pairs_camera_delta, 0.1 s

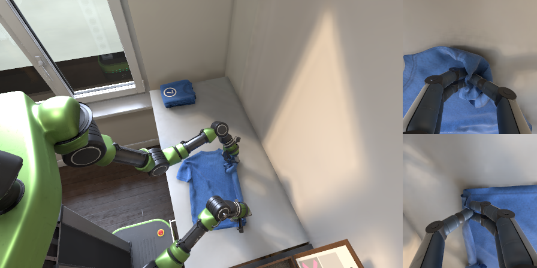R 184 385 1032, 23 52 83, -97 23 12, 0, tips 0 -3 141, 12 8 144, -12 7 145. L 163 148 1226, 10 63 77, 75 46 -48, 0, tips 0 7 142, 12 -8 144, -12 -9 144. Base. Camera 1925, 1 -56 -83

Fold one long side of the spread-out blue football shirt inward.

R: thumb thumb_x=+0 thumb_y=+12 thumb_z=-6 index index_x=+0 index_y=-11 index_z=-6 middle middle_x=+0 middle_y=-12 middle_z=-5 | L: position x=+1 y=+1 z=+0 rotation rx=+0.2 ry=+0.0 rz=+0.0 thumb thumb_x=+0 thumb_y=-13 thumb_z=-6 index index_x=+0 index_y=+11 index_z=-4 middle middle_x=+0 middle_y=+11 middle_z=-4 | base forward=+0 left=+0 turn_left=+0.0
